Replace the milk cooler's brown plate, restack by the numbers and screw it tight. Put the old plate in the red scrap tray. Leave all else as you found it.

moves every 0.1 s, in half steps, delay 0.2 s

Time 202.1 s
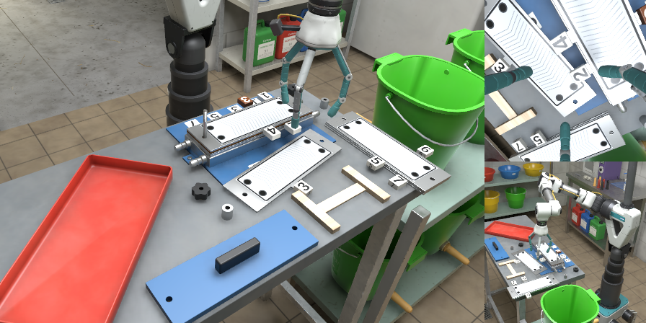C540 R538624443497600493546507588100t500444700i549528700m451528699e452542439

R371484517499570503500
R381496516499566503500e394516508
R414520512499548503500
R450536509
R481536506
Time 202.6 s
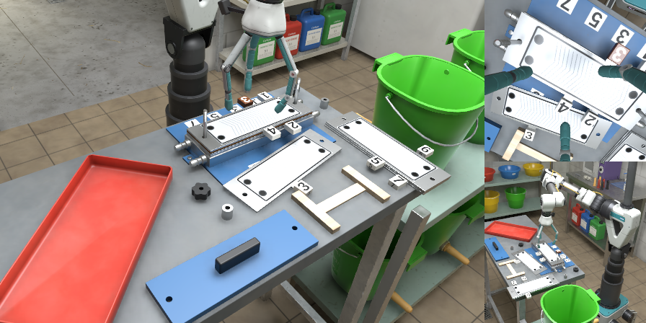C540 R512621446494600495582508556100t500444700i549528700m451528699e428543439

hold
hold
hold
hold
hold
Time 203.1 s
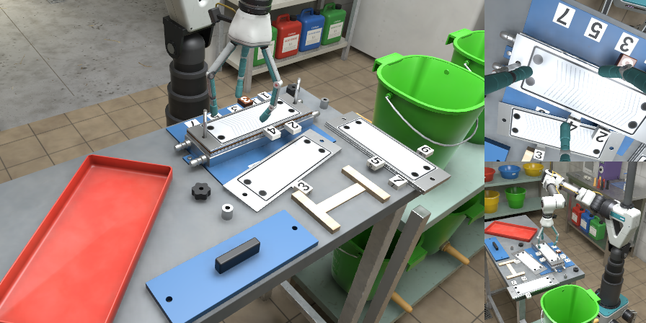C540 R508627447492600496586509550100t500444700i549528700m451528699e423545439

R498514501
R496528499
R494534500
R496530501
R499524503
R499520504
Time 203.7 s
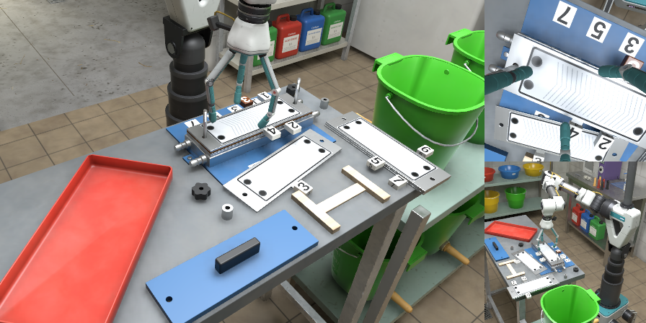C540 R507631447492600496586509550100t500444700i549528700m451528699e423547439

hold
Rt500503500i498499500m503499500
R501500504500502500500t500508500i493496500m507496500
Rt500512500i490494500m510494500
R504500505t500512500i490494500m510494500
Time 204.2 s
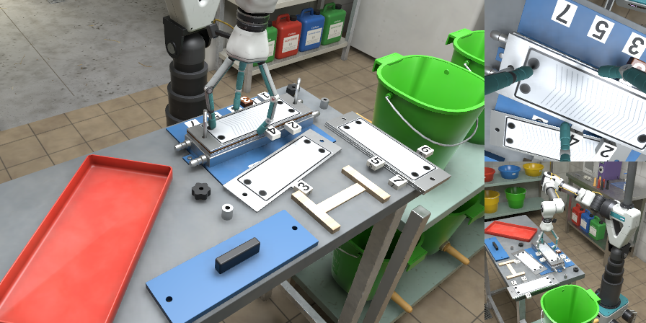C540 R507634447492600496586509550098t500446700i548528700m452528699e423549438

R504500505t500512500i500501500m501500500
R504500505t500512500m500501500
R504500505500500500500t500502500i494499500m506499500
Rt500506498i483493499m516493499
R504500507t500513496i472486496m528486496
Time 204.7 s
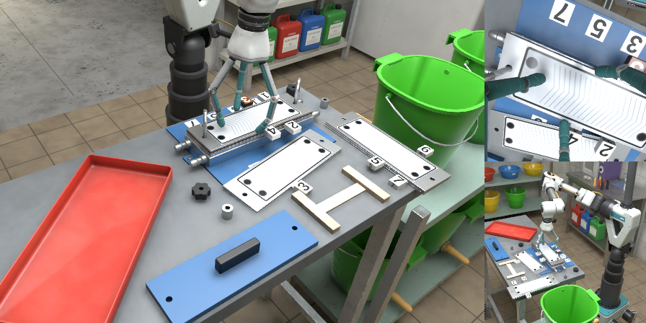C540 R508634447492600496587509549080t500465700i547525700m454525699e423549438

R504500507t500520494i464483493m535482493
R504500505501500497500
R501500504t500506498i464486493m536486493
R499500503e494500502
R501500502
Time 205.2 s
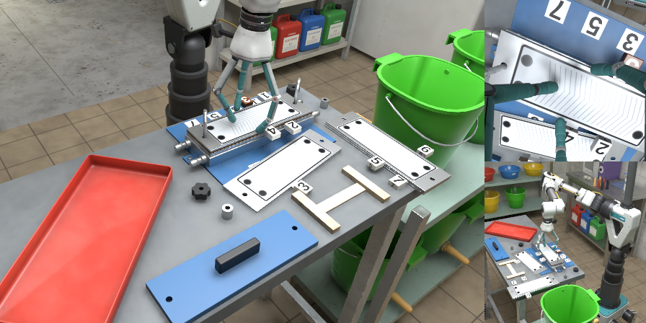C540 R509635448493600496587508549064t500483694i546517699m454518699e424549438

R501500504501500497500
R501500504
R501500504
R501500504501500497500
R502500506
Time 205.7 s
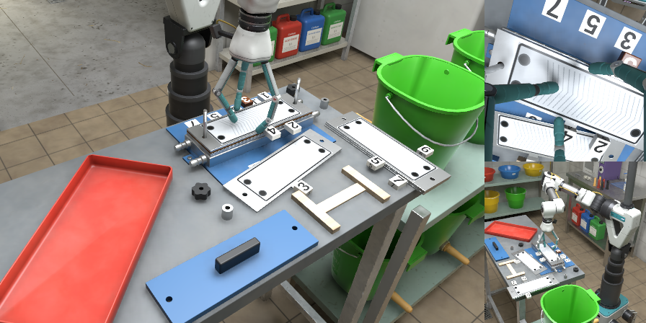C540 R510635448495600497587505549063t500483694i546515699m454515699e423549438

R502500506501500497500
R502500506503500495500
R501500502508500487500
R498500501512500477500
R496498499510500480500
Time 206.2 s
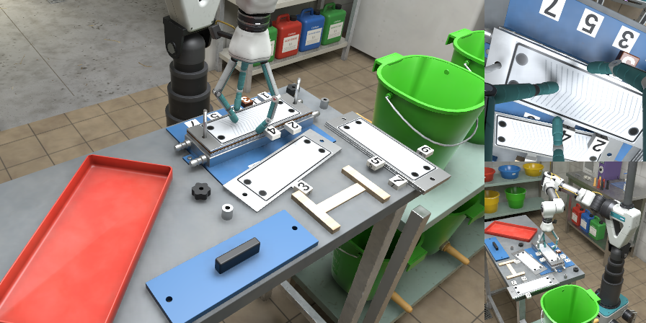C540 R510635449498600499587503549062t500483694i546512699m454513699e422549438

hold
hold
hold
R501496504
hold
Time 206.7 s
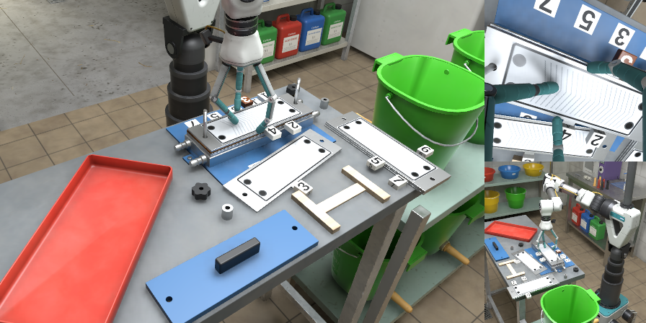C540 R510635449507600504587492549062t500483694i546512699m454513699e414554439

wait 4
R499494503502498499500
R499490503
R499486503
R501484502
R501484502
hold
